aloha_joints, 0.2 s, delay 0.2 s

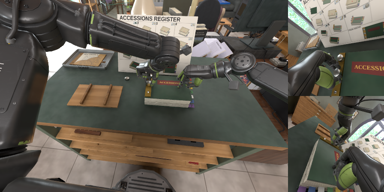R joints 81 53 -80 96 126 -49 -51, 496 -115 68, 8 35 -93, 20 91 36, 0, tips 21 44 80, 16 53 126, 6 44 75, -10 40 66, -20 34 61. L joints 117 9 -113 96 83 -88 120, 497 30 81, 0 0 -100, -80 -60 0, 17, tips 16 -31 124, 24 -61 125, 6 -64 125, -10 -41 64, -21 -40 57. Torso joints 331. Base. Head 7 49. Camera 99 8 437, 65 8 -75, 12 -99 0
[2.049, 0.150, -1.980, 1.676, 1.455, -1.531, 2.098, 0.17, 0.016, -0.031, 0.124, 0.024, -0.061, 0.125, 0.006, -0.064, 0.125, -0.010, -0.041, 0.064, -0.021, -0.040, 0.057, 1.413, 0.929, -1.399, 1.673, 2.200, -0.853, -0.889, 0.00, 0.021, 0.044, 0.080, 0.016, 0.053, 0.126, 0.006, 0.044, 0.075, -0.010, 0.040, 0.066, -0.020, 0.034, 0.061, 0.331, 0.000, 0.000, 0.000, 0.120, 0.852]

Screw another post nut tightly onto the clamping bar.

[2.044, 0.450, -1.970, 1.894, 1.279, -1.035, 1.334, 0.02, 0.016, -0.045, 0.120, 0.022, -0.054, 0.123, 0.006, -0.058, 0.122, -0.010, -0.041, 0.059, -0.020, -0.040, 0.054, 1.409, 0.928, -1.410, 1.671, 2.189, -0.856, -0.887, 0.00, 0.021, 0.044, 0.080, 0.017, 0.048, 0.125, 0.006, 0.043, 0.074, -0.010, 0.040, 0.066, -0.020, 0.034, 0.061, 0.329, 0.000, 0.000, 0.000, 0.120, 0.852]
